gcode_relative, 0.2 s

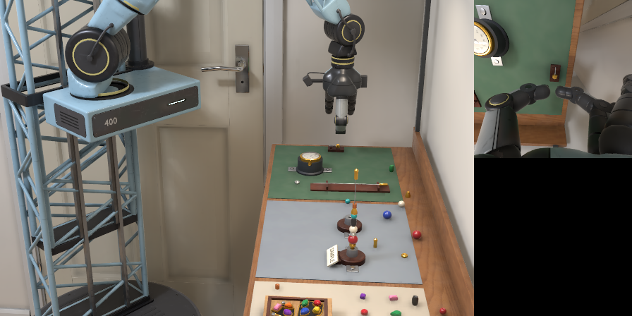R 438 494 64, 0 0 -100, -64 77 0, 8, tips 0 -17 158, 30 125 157, 0 14 160, -30 123 158. Camera 1590 -971 765, -67 63 -39, 69 72 -2

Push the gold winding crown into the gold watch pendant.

G91 G1 X-0.7 Y0.2 Z-2.1 A0.0 B0.0 C-0.2 S8.5
